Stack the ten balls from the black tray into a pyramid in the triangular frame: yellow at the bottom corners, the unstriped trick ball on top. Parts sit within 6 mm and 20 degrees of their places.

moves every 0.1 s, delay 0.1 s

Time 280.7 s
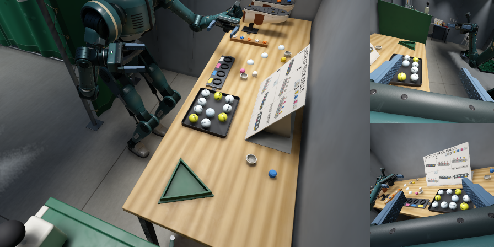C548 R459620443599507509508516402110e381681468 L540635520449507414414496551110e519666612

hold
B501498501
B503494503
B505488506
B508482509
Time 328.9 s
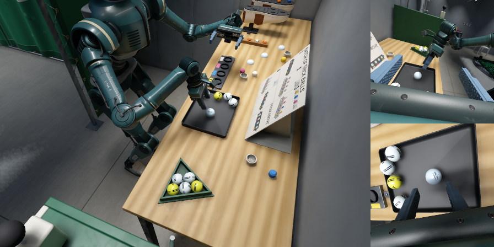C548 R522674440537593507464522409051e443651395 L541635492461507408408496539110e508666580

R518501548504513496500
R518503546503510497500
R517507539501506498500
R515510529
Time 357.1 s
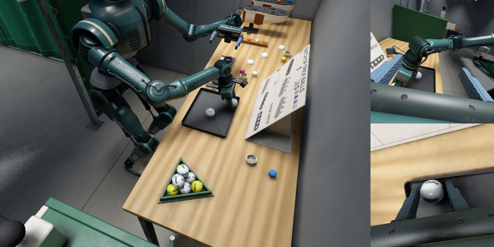C548 R557692454536593500468512406051e471645419 L541635492461507408408496539110e508666580

hold
hold
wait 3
R500485499
R499469497
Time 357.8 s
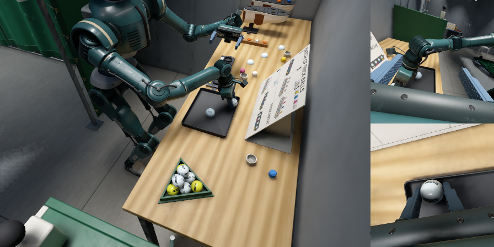C548 R557692454536593500468512406041e471645419 L541635492461507408408496539110e508666580

R495459489
R489458479
R485464467499500501500
R481473459498501501500
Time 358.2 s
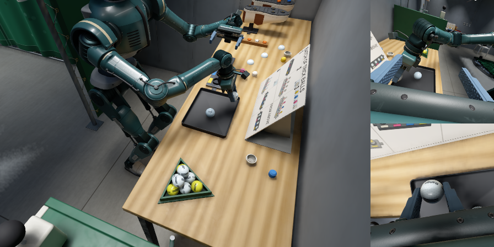C548 R554676449536593500468512406041e470639414 L541635492461507408408496539110e508666580

R478484454498502501500
R476492451498501501500
R476497450498501501500
R476500451498501501500
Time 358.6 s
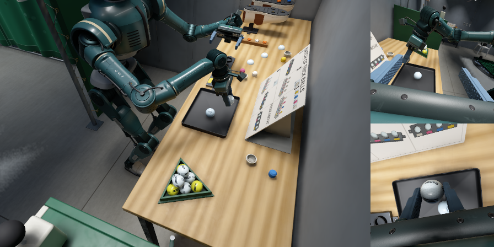C548 R544668430535594497466509406041e460635400 L541635492461507408408496539110e508666580

R476501452498501501500
R476500451497502501500
R477500450
R477501450498501501500
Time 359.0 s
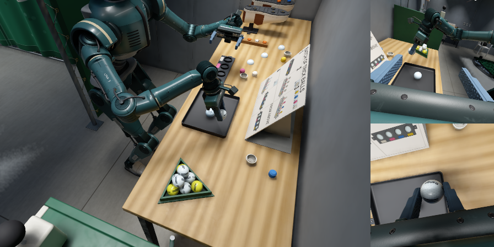C548 R533668409534594492464505407041e446635389 L541635492461507408408496539110e508666580

R476501450498501501500
R476500451497502501500
R476500451497502501500
R476500451498501501500
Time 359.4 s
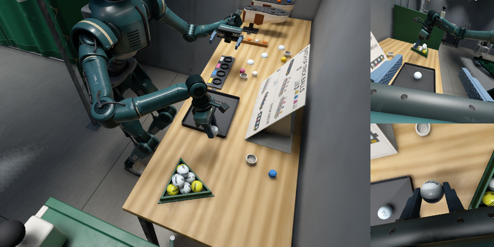C548 R522668387533594489463502407041e432633382 L541635492461507408408496539110e508666580

R476501450498501501500
R477501451498502501500
R477502452
R477503453498501500500
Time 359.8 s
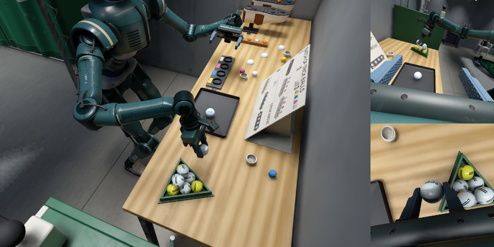C548 R512668366531594485461499408041e421630379 L541635492461507408408496539110e508666580

R480507459
R485510468
R492507483
R497503494
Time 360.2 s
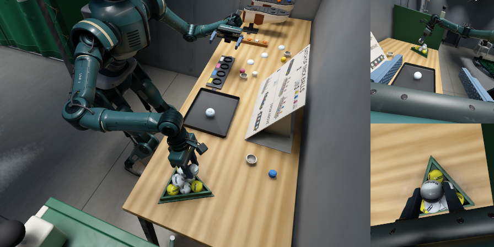C548 R503671348531594484460497408041e414629378 L541635492461507408408496539110e508666580

hold
hold
R501510502
R501520502
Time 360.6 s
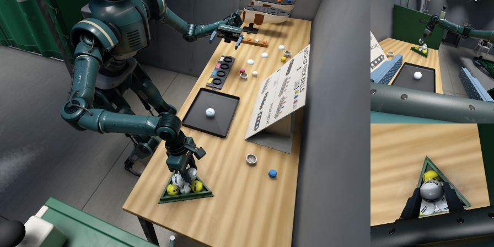C548 R502672346531594483460497408041e414629378 L541635492461507408408496539110e508666580

R500522501
R500518501
R500514501
R500510500
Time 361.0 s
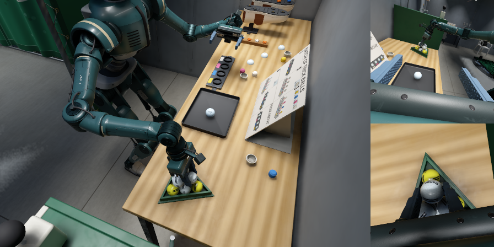C548 R502680347531594483460497408041e413631379 L541635492461507408408496539110e508666580

R500505500
hold
hold
hold
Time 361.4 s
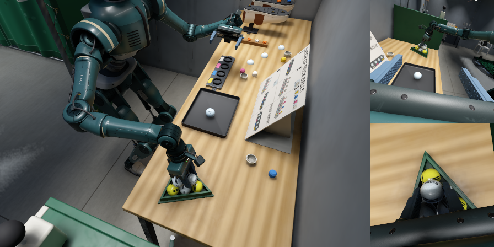C548 R502683347531594483460497408041e413632379 L541635492461507408408496539110e508666580

R500501500500500500514
R500501500500500500510
R500501500
hold
R498493502
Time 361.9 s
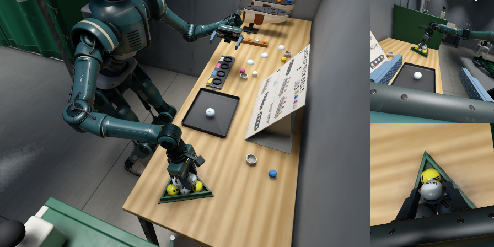C548 R502683347531594483460497408051e413632379 L541635492461507408408496539110e508666580

R495481505
R494473515
R496474530501500500500
R501480542
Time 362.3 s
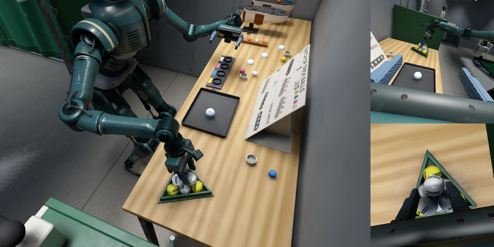C548 R500676350531594483460497408051e411630378 L541635492461507408408496539110e508666580

R505487548502499499500
R508493551502499498500
R509498550502500498500
R511500551503499498500
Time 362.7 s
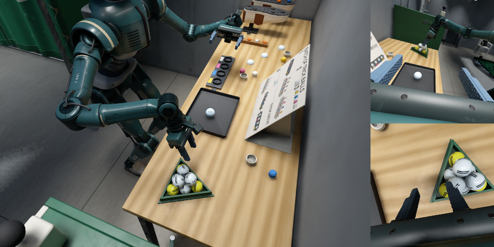C548 R502670370533593485460499408051e410629378 L541635492461507408408496539110e508666580

R511501551503499498500
R511501551502499498500
R510501550502499499500
R510501550502499498500e524507506
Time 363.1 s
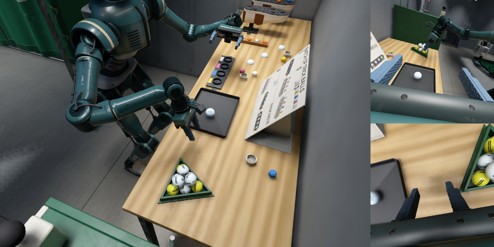C548 R508670393536593488461503408051e417633379 L541635492461507408408496539110e508666580

R511501551502499498500e527507508
R511501550503500498500
R512503550503500498500
R512507548502499498500
